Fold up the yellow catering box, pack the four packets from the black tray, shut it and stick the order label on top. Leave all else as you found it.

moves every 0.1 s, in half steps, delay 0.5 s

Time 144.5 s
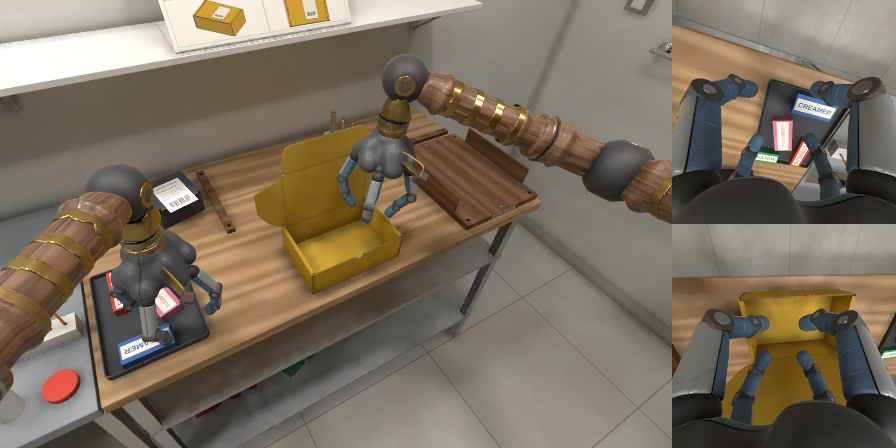C546 R530644412482597485404486526064t500458679i542500679m500542679r458500678e636605393 L430660350500600499505499400104t500562679i562500679m500438679r438500679e437574246

R609496528485500528500
R609498528485500528500
R608500530484502530500
R600500527487502530500e554538460
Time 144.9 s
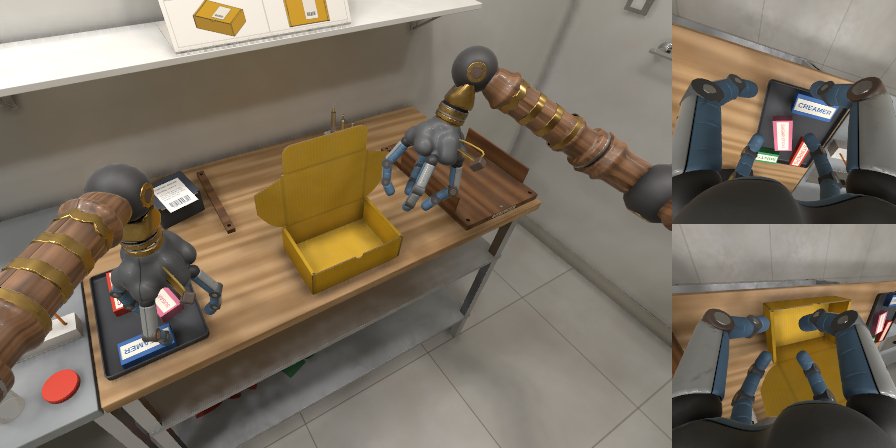C546 R550641417465590475408472528064t500458679i542500679m500542679r458500678e661617389 L430659350500600499505499400104t500562679i562500679m500438679r438500679e437574246

R561500515492500516500
R521498503497500505500
hold
hold
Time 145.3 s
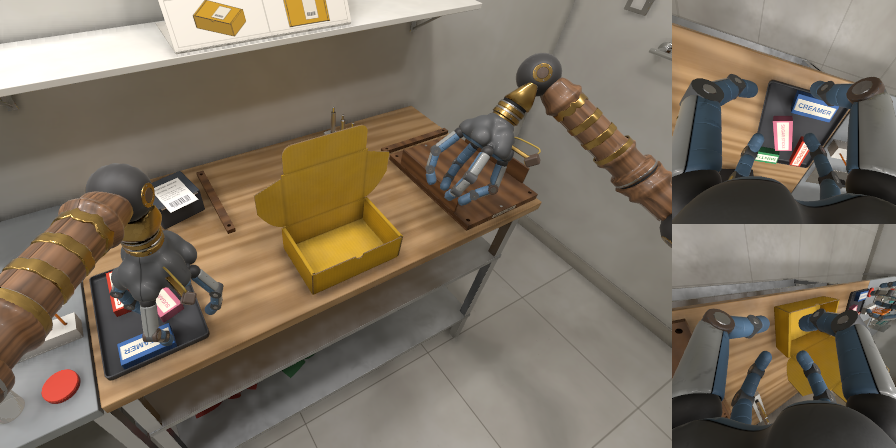C546 R573640423445576466417455534064t500458679i542500679m500542679r458500678e678629379 L430659350500600499505499400104t500562679i562500679m500438679r438500679e437574246

hold
hold
hold
L501496498
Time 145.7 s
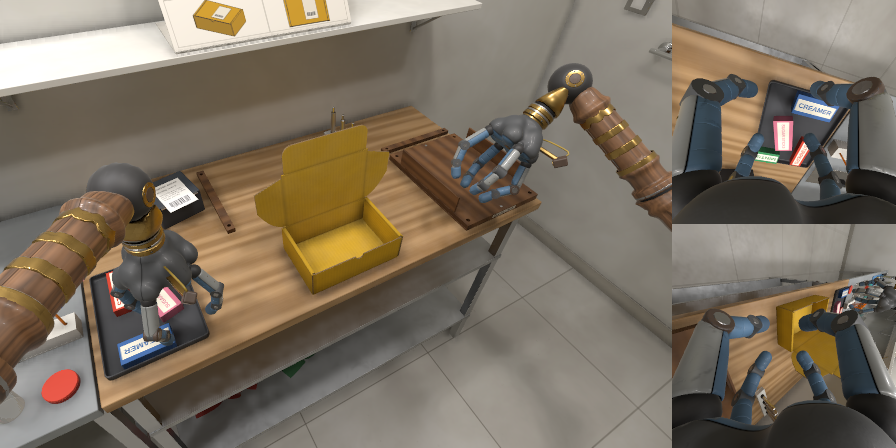C546 R581640425438570464421449536064t500458679i542500679m500542679r458500678e683632375 L430659350500600499505499400104t500562679i562500679m500438679r438500679e437574246

hold
hold
hold
B502501500
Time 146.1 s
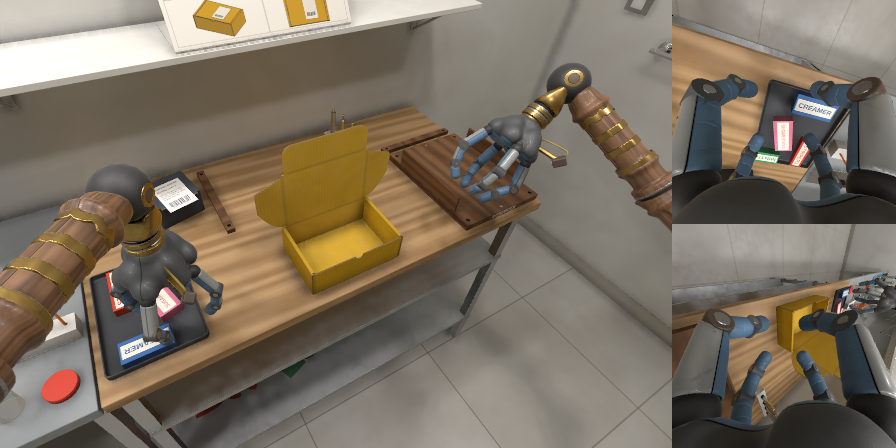C546 R580640425439570464421450535064t500458679i542500679m500542679r458500678e683632375 L430659350500600499504499400104t500562679i562500679m500438679r438500679e437574246

B510503500
B520506500
B529509500
R493504503 L496506502 B534510500
B536511500
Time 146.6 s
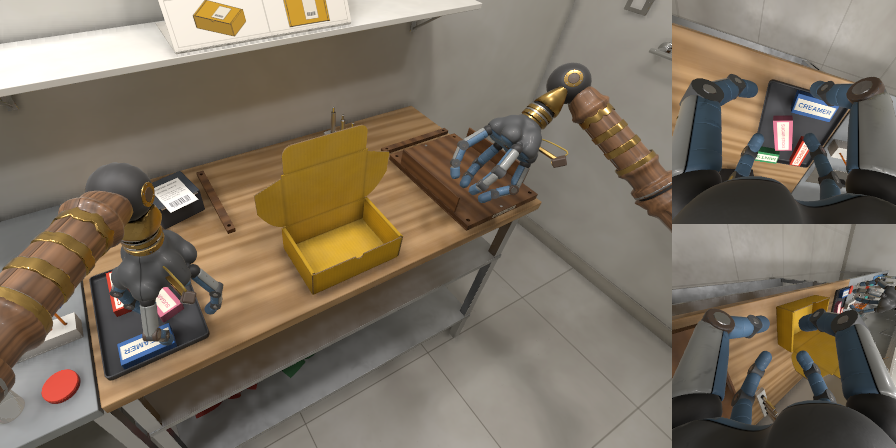C546 R580640425439570464421450535064t500458679i542500679m500542679r458500678e683632376 L430659350500600499505499400104t500562679i562500679m500438679r438500679e437573247

B534511500
L504492493 B528509499
B520506500
B510503500
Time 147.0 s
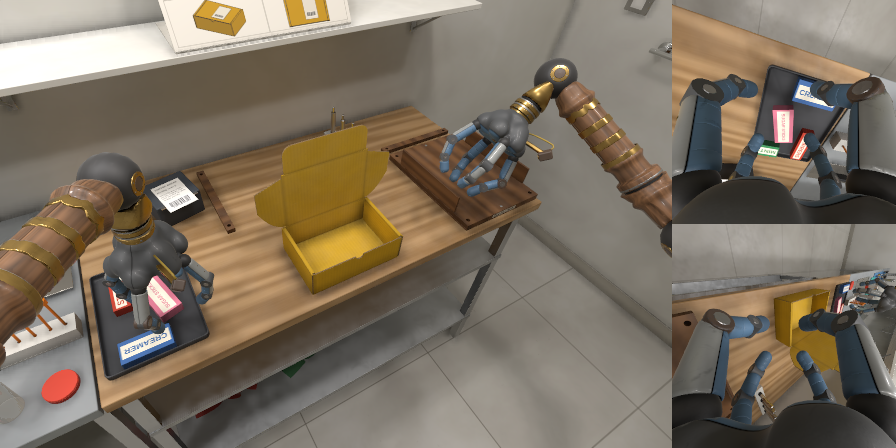C546 R571640434439570464421450536064t500458679i542500679m500542679r458500678e674632384 L421659358500600499504499400104t500562679i562500679m500438679r438500679e428574255

hold
hold
hold
hold
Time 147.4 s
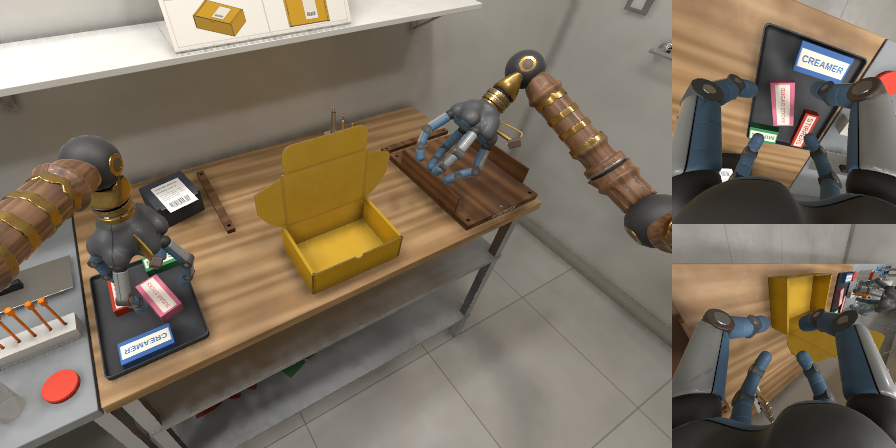C546 R561640443439571464421450536064t500458679i542500679m500542679r458500678e664632392 L411660367500600499504499400104t500562679i562500679m500438679r438500679e418573263

hold
hold
hold
hold
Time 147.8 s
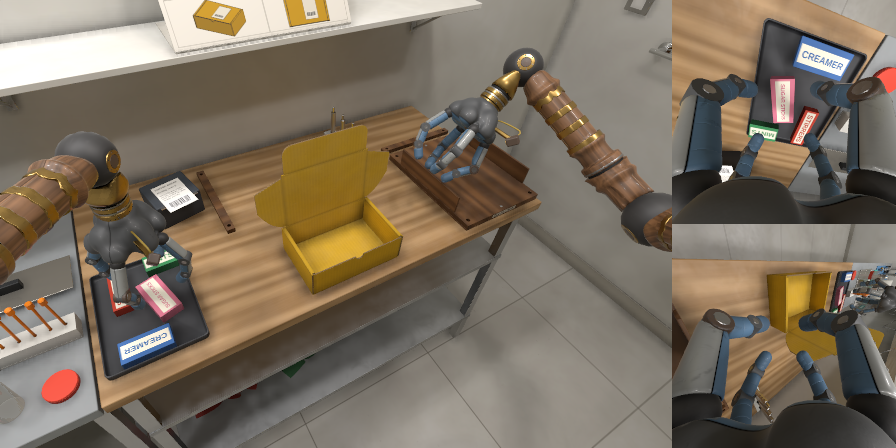C546 R562640442439570464421450535064t500458679i542500679m500542679r458500678e664632392 L411658367500600500504500400104t500562679i562500679m500438679r438500679e418573264

hold
L501528498t500498500i498500500m500501500r502500500
L499558502t500494500i494500500m500505500r506500500
L499570502e506542513
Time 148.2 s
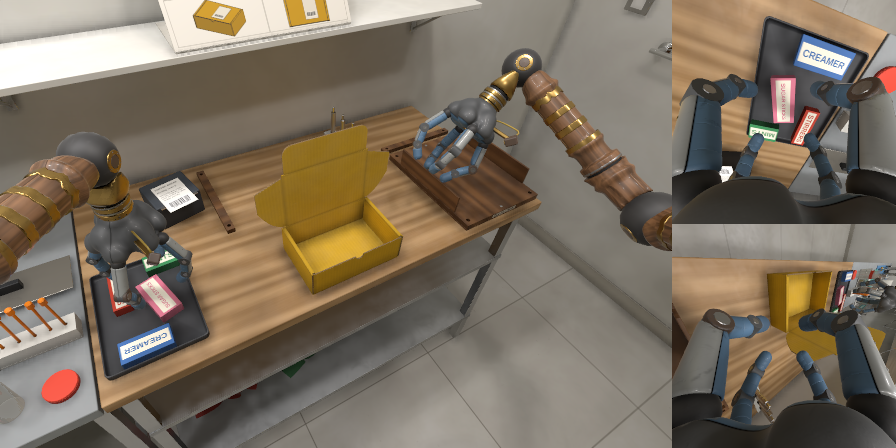C546 R561640443439570464421450536064t500458679i542500679m500542679r458500678e664632393 L411659367500600499504499400104t500562679i562500679m500438679r438500679e418573264

L499566502t500494500i494500500m500505500r506500500e507536516
L503558499502500501500t500494500i494500500m500505500r506500500e506534513
L503544499t500494500i494500500m500506500r506500500e506530510
L503528499t500494500i494500500m500506500r506500500e505520508
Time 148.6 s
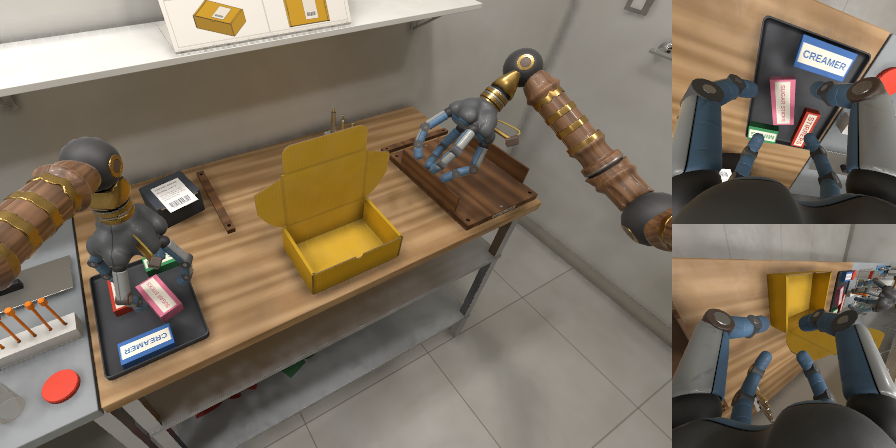C546 R561640443439570464421450536064t500458679i542500679m500542679r458500678e664632393 L411665368500600499504499400101t500560679i560500679m500439679r440500679e418578265

L503514502t500494500i494500500m500506500r506500500
L503510502t500494500i494500500m500506500r506500500
L503514499t500494500i494500500m500506500r506500500
L503510499t500499500i499500500m500506500r506500500
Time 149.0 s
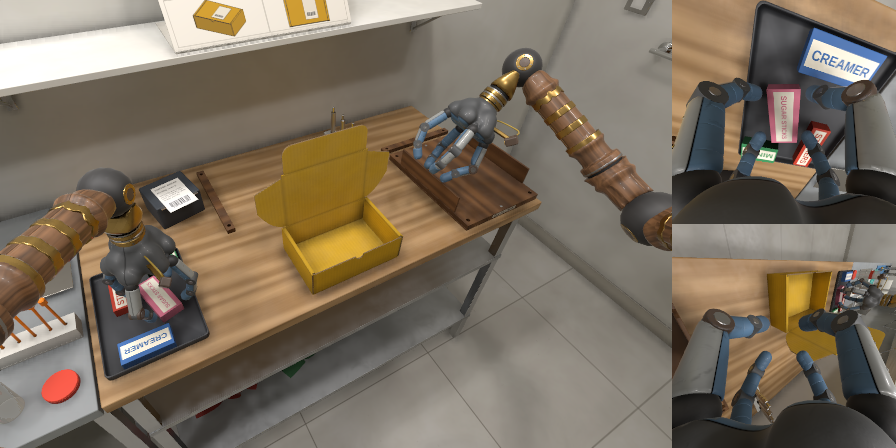C546 R561640443439570464421450536064t500458679i542500679m500542679r458500678e664632393 L411679368500600500505500400085t500551679i552500679m500446679r448500679e419584266

L503502499t500497499i496501499m500502499r503500499
L501486498t500494498i491501497m499507498r508499497
L502468497t500489496i486501495m499511496r512498495
L501438498t500489496i484502495m499514496r514498495e497468498
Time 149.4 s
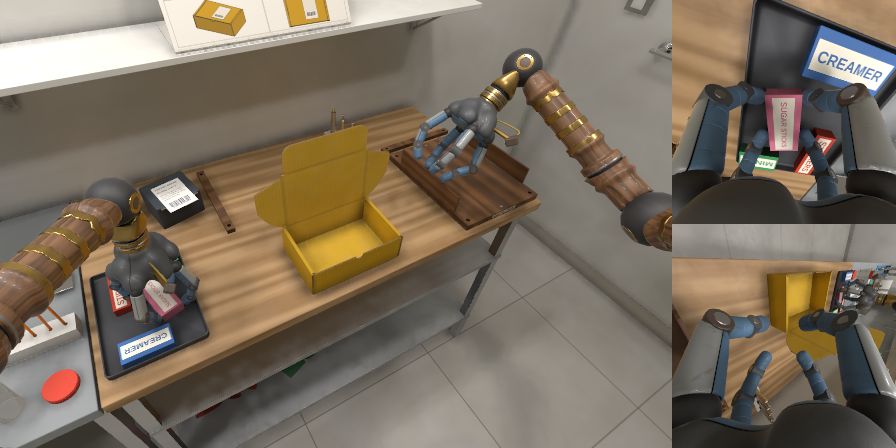C546 R561640443439570464421450536064t500458679i542500679m500542679r458500678e664632393 L411682369500600500504500400074t500546680i547499680m500452679r453500680e420586267

L501422498m499513496e496460502
L501444498i486504495m498512496r512498496e499472506
L501480498i486505495
L501498498m497511496r511497496
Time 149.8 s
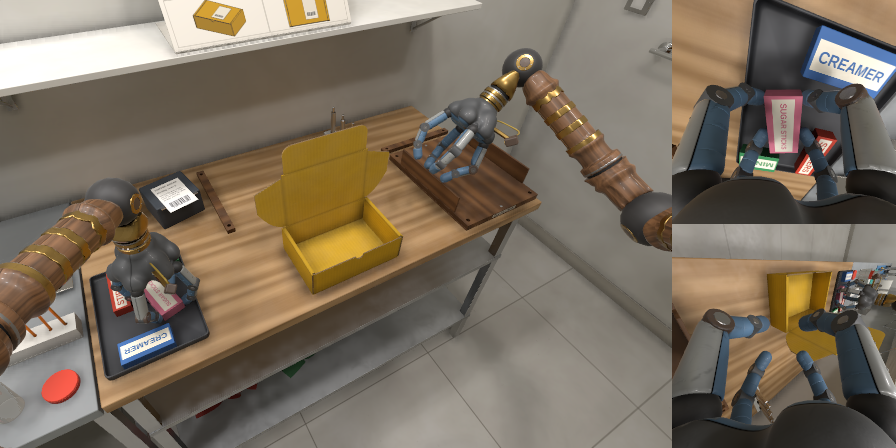C546 R561640443439570464421450536064t500458679i542500679m500542679r458500678e664632393 L411679369500600500504500400071t500544679i546498679m501454679r456501679e419585266

hold
hold
Li486506495r511496496
hold
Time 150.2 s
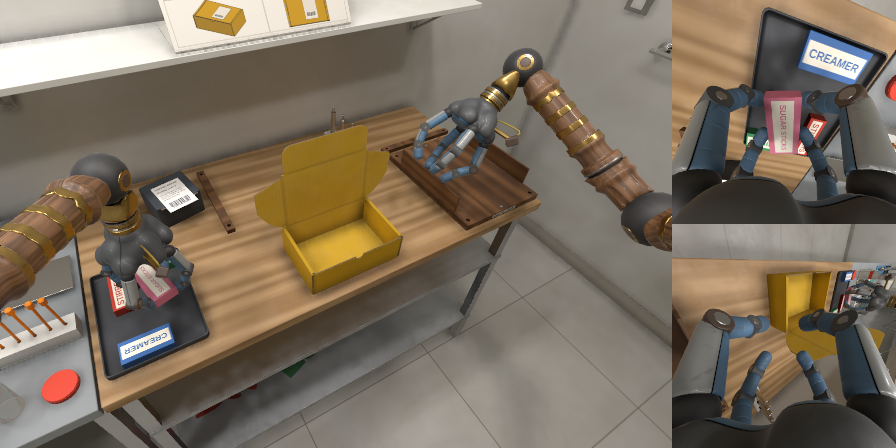C546 R561640443439570464421450536064t500458679i542500679m500542679r458500678e664632393 L411669368500600500504500400068t500543678i545498678m502456678r457502678e418579265

hold
Li487507495m496511496
hold
L499498497
Li487508496m495510497r511495497
L516480500500502500500
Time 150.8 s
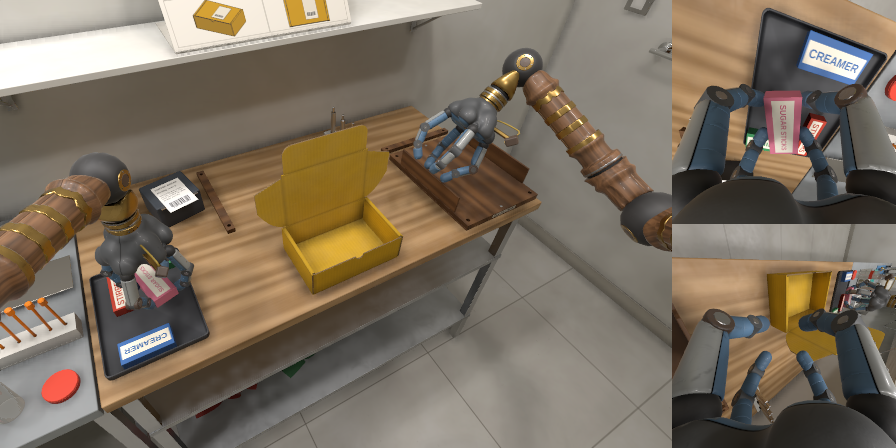C546 R561640443439570464421450536064t500458679i542500679m500542679r458500678e664632393 L411669368500600500504500400068t500543678i545498678m502456678r457502678e418579265

L545450506
L568442510500504500500e502472513
L582458511500506500500e504478521
L590478514500506500500e506488529
L594488514500506500500i487509495m494511496r511494496e508496533
L597492516499506497500e510502541
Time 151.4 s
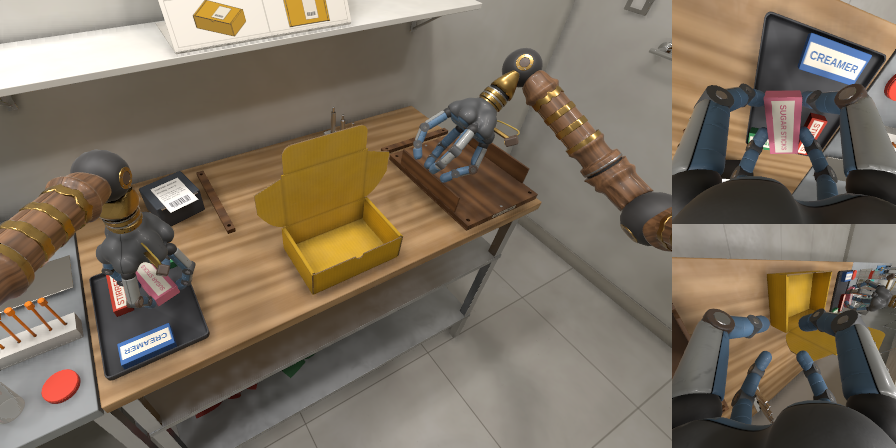C546 R561640443439570464421450536064t500458679i542500679m500542679r458500678e664632393 L415664369500600500504500400068t500543678i545498678m502456678r457501678e418577265

L596490522499506497500e514502548
L593496528500508500500e515506553
L589492534500508500500e520498561
L590496537500506500500e524506565
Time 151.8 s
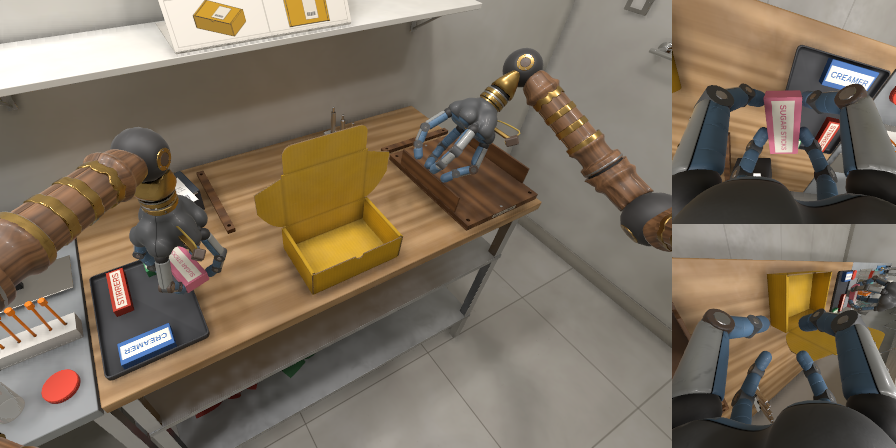C546 R561640443439570464421450536064t500458679i542500679m500542679r458500678e664632393 L434658372499600500499500400068t500543678i545499678m502456678r457501678e419573269

L588490541501506498500e527506568
L589498539501508498500e531508570
L584498543501508498500e537506575
L584496546501506498500i487508496m493510496r511493496e542506578
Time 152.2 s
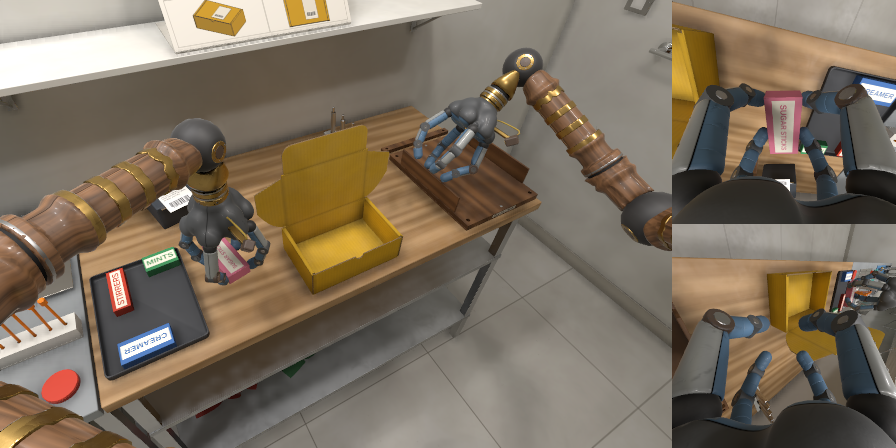C546 R561641443439570464421450536064t500458679i542500679m500542679r458500678e664633393 L454657379499600500494500400068t500543678i545499678m502456678r457501678e422572280

L587496550500506500500e546508579
L588500552500508500500e552512580
L588502555503510499500e554508577
L588502555503508499500e560506575
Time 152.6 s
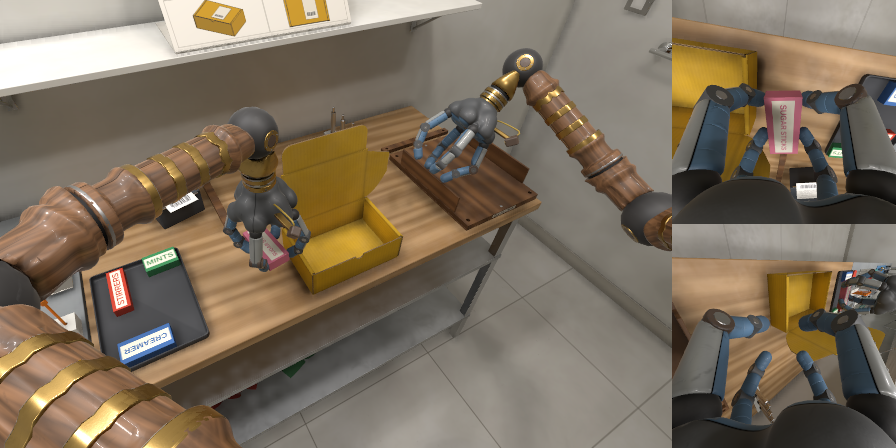C546 R561640443439570464421450536064t500458679i542500679m500542679r458500678e664632393 L473657388500600500489500401068t500543678i545499678m502456678r457501678e429573295

L588504555502508501500e568512578
L583506552503508499500t501491497m492511497r511493496e566510569
L572512543501506498500
L552514533503504499500
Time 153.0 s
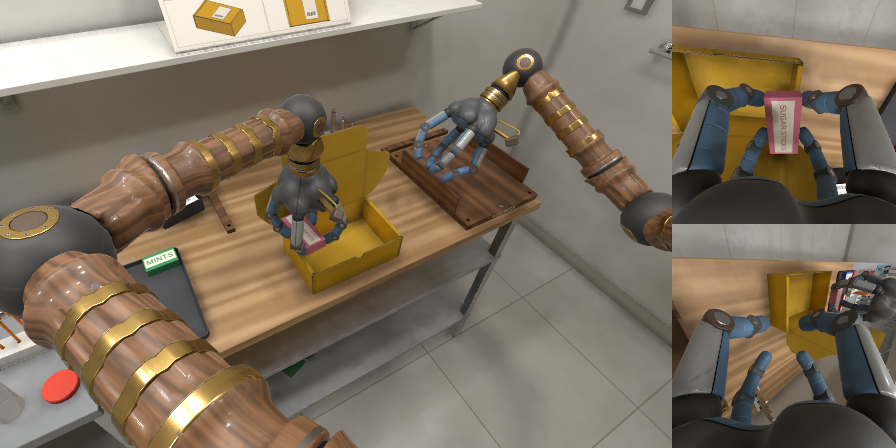C546 R562640443439570464421450536064t500458679i542500679m500542679r458500678e664632393 L495657402500600500482500402068t500543678i545499678m502456678r457501678e439574311

L534524520
L518548509
L511576504e522544513
L506584501e520544510
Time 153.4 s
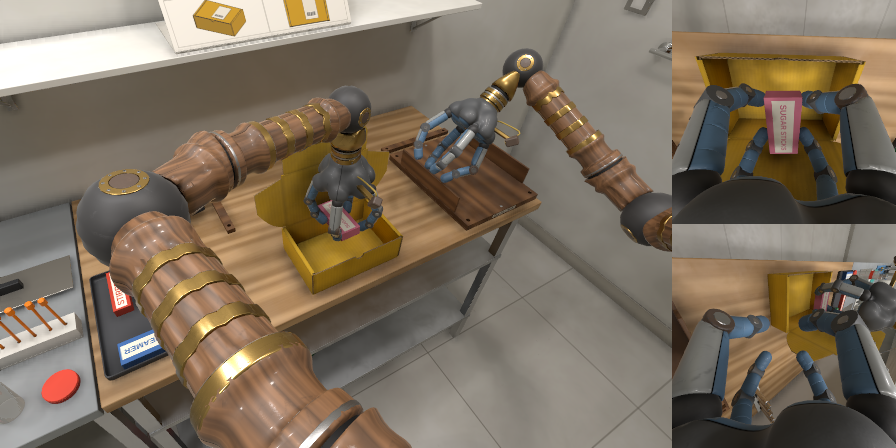C546 R562640443439570464421450536064t500458679i542500679m500542679r458500678e664632393 L512659413500600499477499403068t500543678i545499678m502455678r457501678e453575326

L503568499
L500548496
L499530497
L499516497500502500500
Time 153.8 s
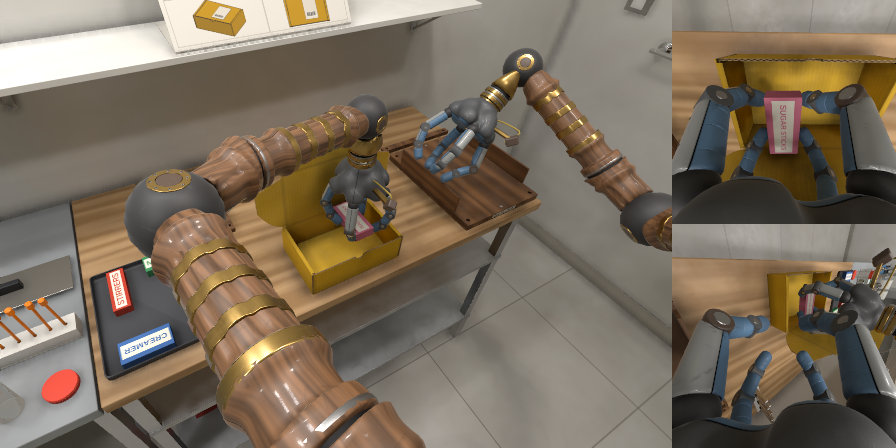C546 R561640443439570464421450536064t500458679i542500679m500542679r458500678e664632393 L516670416500600500477500403068t500543678i545499678m502456678r457501678e459582330

hold
hold
Lt501493498i490504497m496508497r508496497
L499498497t500498499i497502499m498503499r503498499
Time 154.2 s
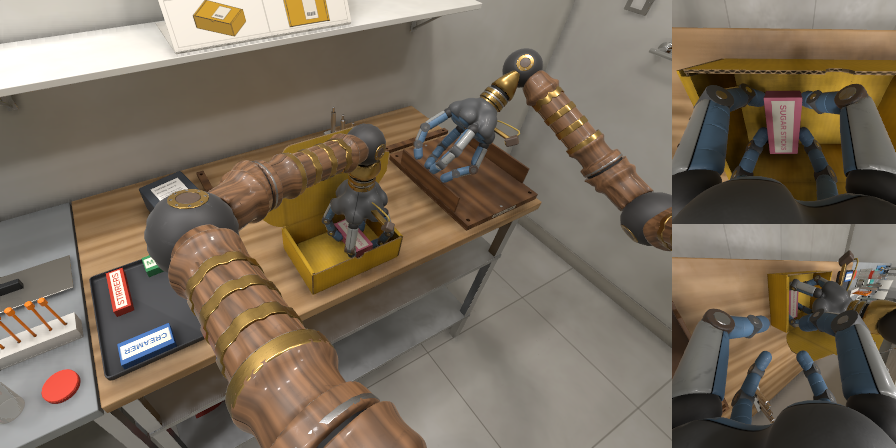C546 R562640443439570464421450536064t500458679i542500679m500542679r458500678e664632393 L517682416500600500477500403068t500543678i545499678m502456678r457501678e460589331

L499496497t500501500i501500500m500499500r499500500
L499490497t500501500i501501500m500499500r499500500
L499462497t500502500i502501500m499498500r498499500
L498430496t500502500i502501500m499498500r497499500e493462500
L494410494t500506500i506501500m499494500r494499500e492452502
L490410489t500513500i512502500m499489501r488499501e489454498
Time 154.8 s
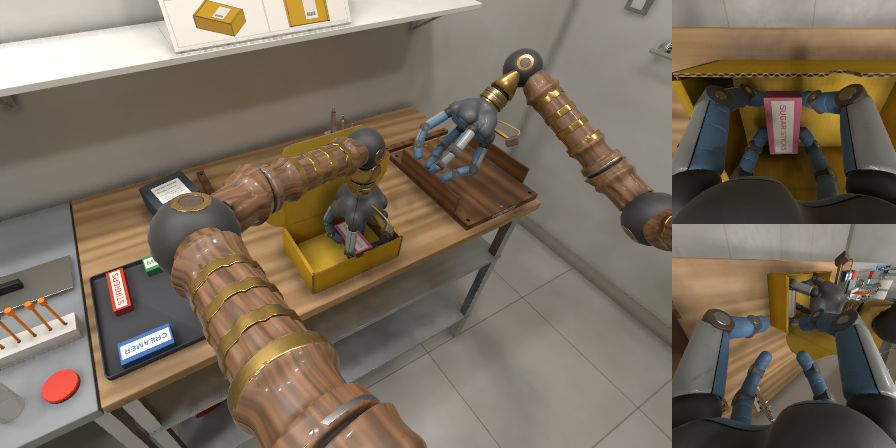C546 R561640443439570464421450536064t500458679i542500679m500542679r458500678e664632393 L517683416500600500476500403070t500544679i546498679m502455678r456502678e461589331

L476434481t500511500i509502500e479470485
L456458472t500506500i505501500m499494500e467478473
L440478460
L429486451m499499500
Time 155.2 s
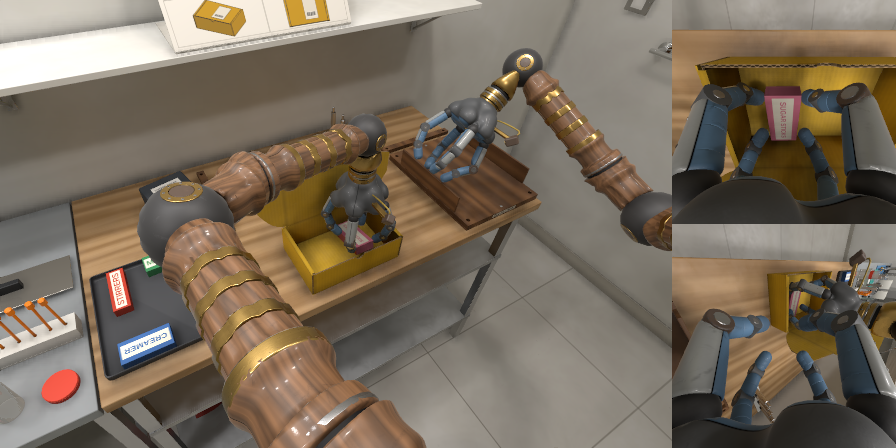C546 R562640443439570464421450536064t500458679i542500679m500542679r458500678e664632393 L516670416500600500476500403076t500547679i549498679m502452678r453501678e458582330

L421490446e444494441
L417494441e445492437
L415494440e446498431
L412496441e450500431
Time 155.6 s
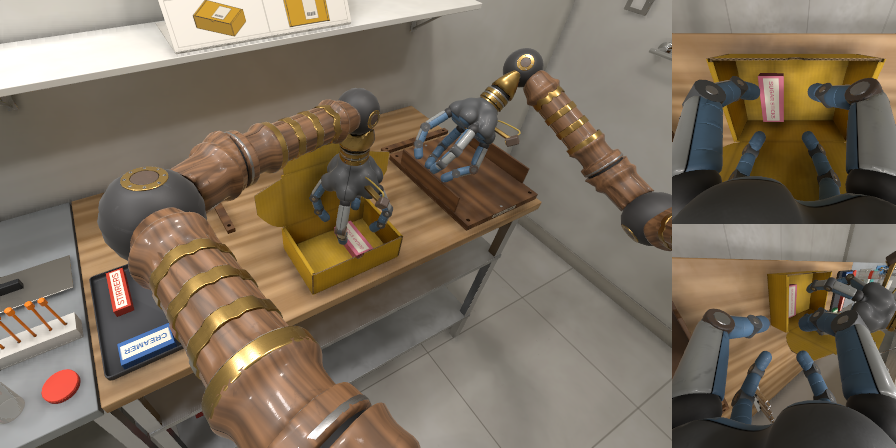C546 R562640443439570464421450536064t500458679i542500679m500542679r458500678e664632393 L508659411500600500476500403095t500558679i558500679m501443679r443500679e450576324

L413498443e455498431
L414500444e459502432
L414496449e464498435
L415500452e470498438
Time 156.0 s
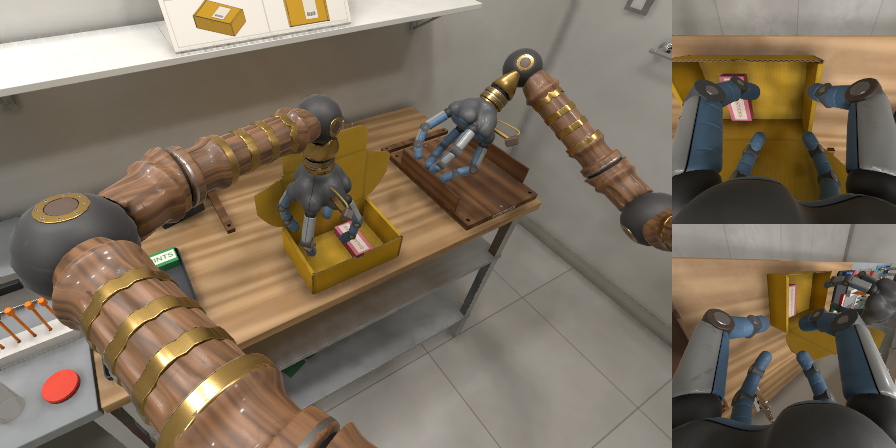C546 R561640443439570464421450536064t500458679i542500679m500542679r458500678e664632393 L490658398500600501476501403096t500558679i558500679m500442679r443500679e437574308

L416502454e473500440
L414500456e477500442
L415502459e481506447
L416498461e484498453
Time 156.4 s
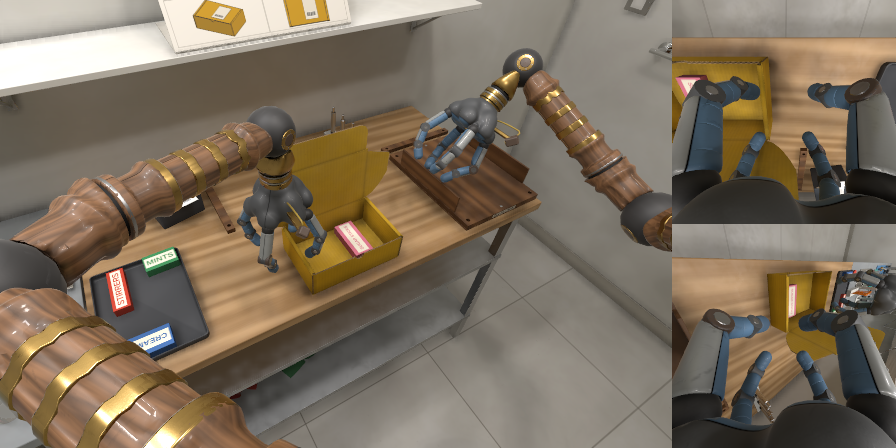C546 R561640443439570464421450536064t500458679i542500679m500542679r458500678e664632393 L471658387500600501476501403096t500558679i558500679m500442679r443500679e427573292

Re493498503 L417502464e488500458
L415502470e491506464
L414500477e493504473
L413508478e495504481
